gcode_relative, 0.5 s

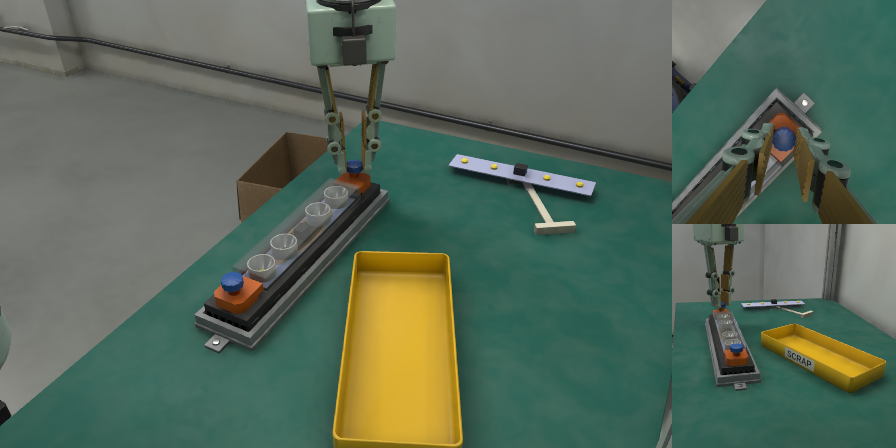R 526 -489 95, 0 0 -100, 56 -83 0, 26. Camera -242 -914 578, 70 42 -57, 49 -87 -4

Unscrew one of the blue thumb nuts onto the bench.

G91 G1 X0.0 Y0.0 Z0.0 A0.0 B0.0 C44.0 S20.5
